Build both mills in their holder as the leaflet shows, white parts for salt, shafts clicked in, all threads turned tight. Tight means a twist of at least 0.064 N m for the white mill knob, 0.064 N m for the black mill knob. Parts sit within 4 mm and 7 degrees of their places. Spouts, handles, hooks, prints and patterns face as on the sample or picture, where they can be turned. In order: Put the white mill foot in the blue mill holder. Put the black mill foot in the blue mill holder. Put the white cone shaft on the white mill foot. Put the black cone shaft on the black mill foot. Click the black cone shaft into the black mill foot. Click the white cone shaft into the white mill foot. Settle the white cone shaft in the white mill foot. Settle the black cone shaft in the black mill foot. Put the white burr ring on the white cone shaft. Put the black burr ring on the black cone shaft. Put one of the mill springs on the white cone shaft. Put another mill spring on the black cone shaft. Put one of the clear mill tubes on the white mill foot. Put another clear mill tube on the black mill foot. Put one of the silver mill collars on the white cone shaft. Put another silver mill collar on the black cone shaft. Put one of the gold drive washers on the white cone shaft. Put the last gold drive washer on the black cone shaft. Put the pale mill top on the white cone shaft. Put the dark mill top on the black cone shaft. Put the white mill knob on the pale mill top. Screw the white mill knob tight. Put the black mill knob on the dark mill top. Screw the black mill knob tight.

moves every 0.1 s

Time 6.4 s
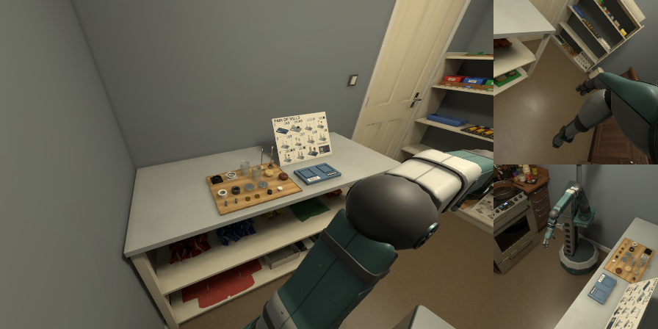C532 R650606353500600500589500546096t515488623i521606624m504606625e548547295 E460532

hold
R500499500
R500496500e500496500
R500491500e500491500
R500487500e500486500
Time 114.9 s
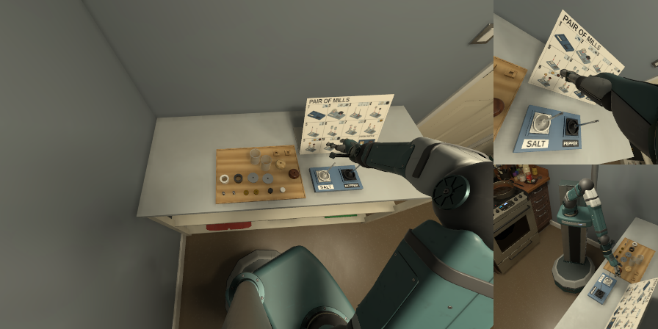C562 R595667348500600500535500594026t576565601i519624615m503587624e568549264 E562562

Rt441424523m503456451
Rt456454505
Rt480478497i499498501
Rt490492498
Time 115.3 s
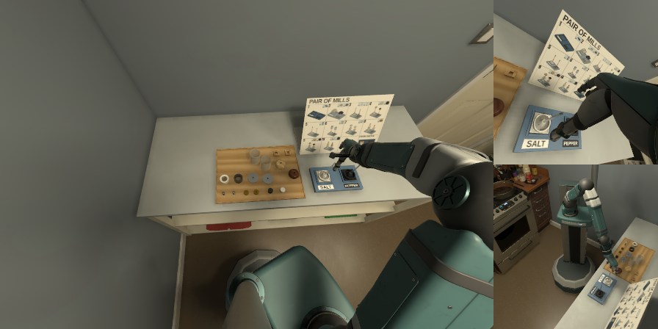C562 R595667348500600500535500594069t521491624i516606623m506543575e568549264 E562562

Rt493503500i499494502m500500499
R500501500t495516501i500482502
R500502500
R500503500t500513500i500488500
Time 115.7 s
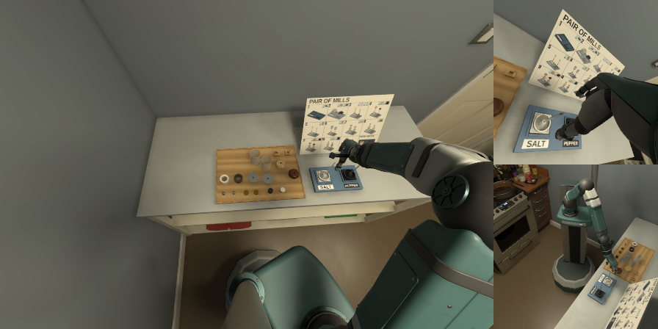C562 R595668348500600500535500594051t515501625i515591626m506543574e568549264 E562562

R500504500t500511500i500490500
R500506500t500513500i500489500
R500507500t500513500i500488500
R500508500t500511500i500489500
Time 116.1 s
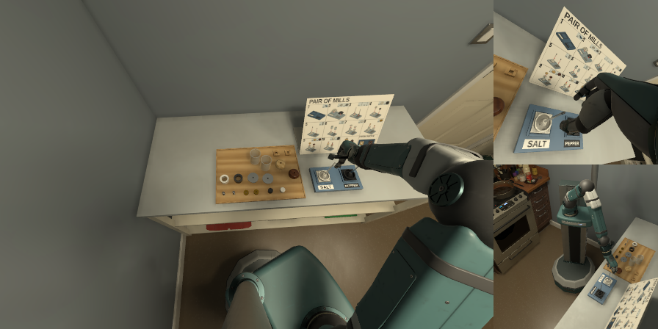C562 R595670348500600500535500594031t515515625i515579626m506543574e568551265 E562562

R500507500t500509500i500488500
R500507500t500508500i500487500
R500507500t500509500i500494500
R500507500t500509500i500494500
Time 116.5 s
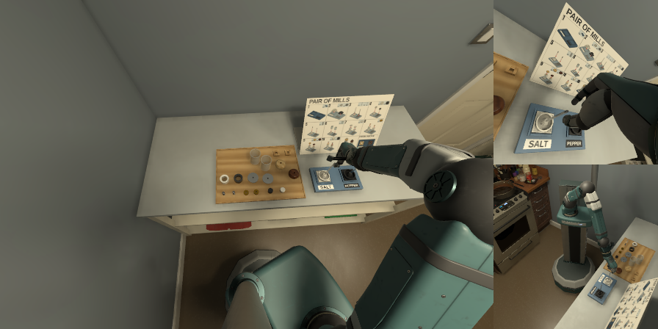C562 R595673348500600500535500594014t515525625i515565626m506543574e569552267 E562562

R500507500t500503499i500494499
R500507499t500502500i500497500
R501507499t500503499i500496499
R501506500t500501500i500501500
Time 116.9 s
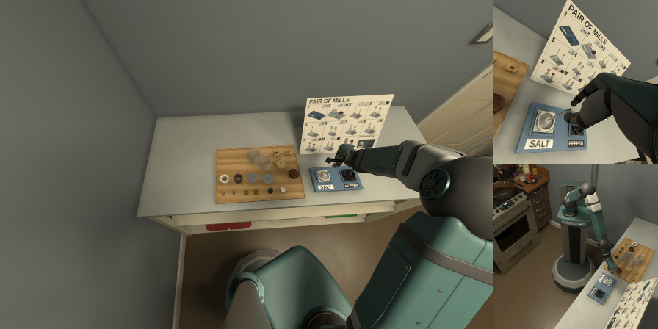C562 R595676348500600500535500594008t515530624i515561625m506543574e570554268 E562562

R500506500t500501500
R500506500
R500506500
R500505500
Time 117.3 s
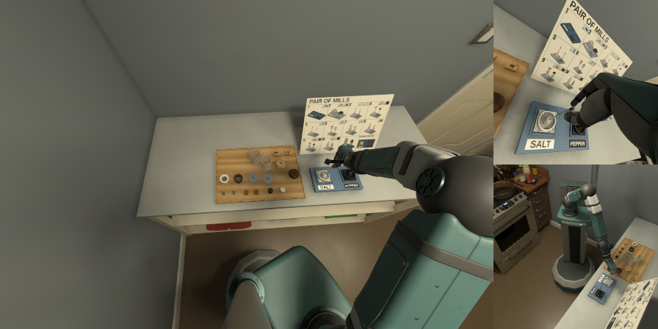C562 R595678348500600500535500594007t515531624i516562625m506543574e570556270 E562562

R500505499
R500504499
R500504500
hold
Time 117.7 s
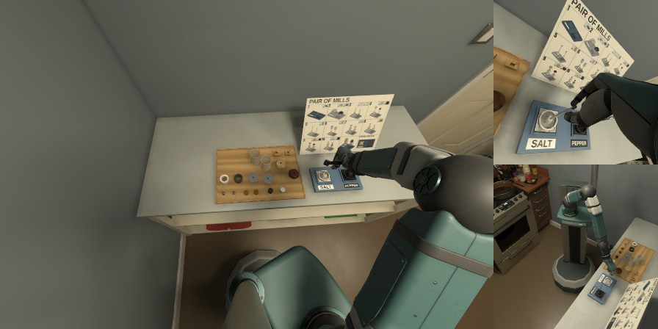C562 R595680348500600500535500594007t515531624i516562625m506543574e570557271 E562562

R500502500
hold
hold
hold
Rt500505500i500496500
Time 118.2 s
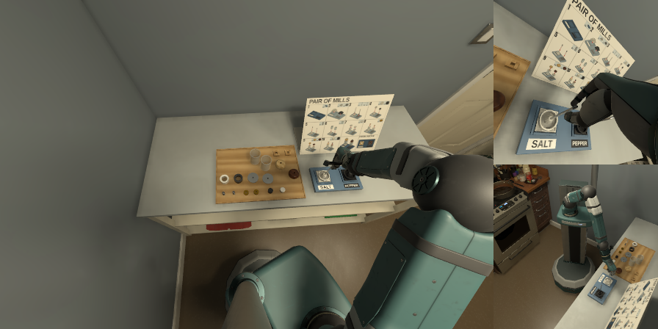C562 R595681348500600500535500594007t515531624i516562625m506543574e570557271 E562562

hold
Ri500495500
Rt500504500i501495500
Rt500504500i501495500
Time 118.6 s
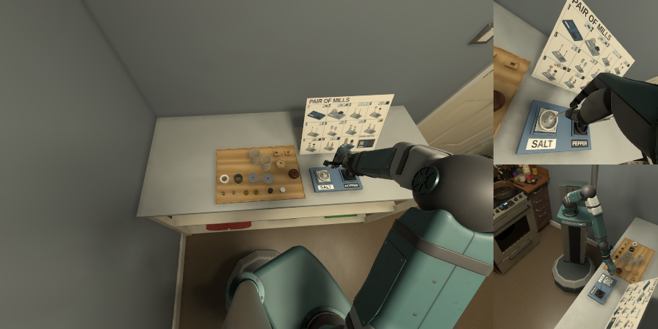C562 R595681348500600500535500594000t515536624i516556626m506543574e570557271 E562562

Rt500504500i501495500
Rt500501500i500499500
Rt500503499i500495498m500500499
Rt500506498i501493497m500500497
hold
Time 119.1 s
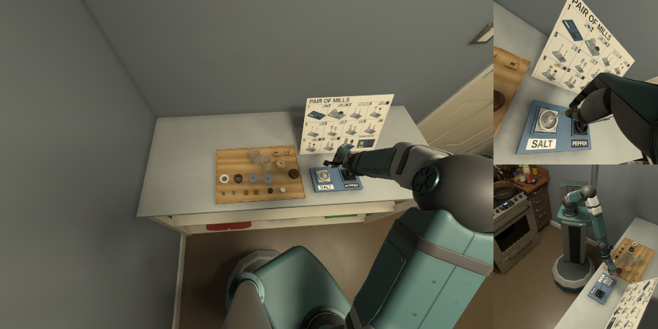C562 R595681348500600500535500594000t515537624i516554625m506544573e570557271 E562562

Rt500508498i501493498m500500497
Rt501507498m500500497
Rm500500497
Rm500500497
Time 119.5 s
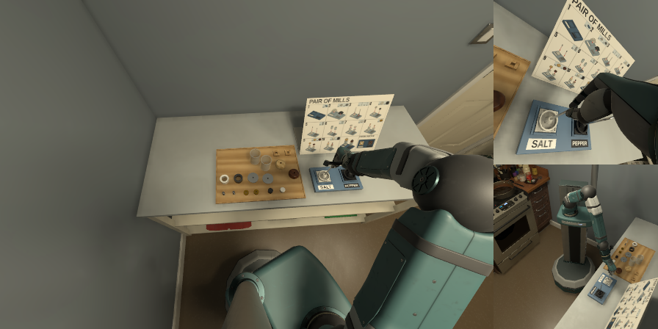C562 R595681348500600500535500594000t515538624i516554626m506544569e570557271 E562562

hold
Rm500500497
R500499500
R500497500
R500496500m500501498
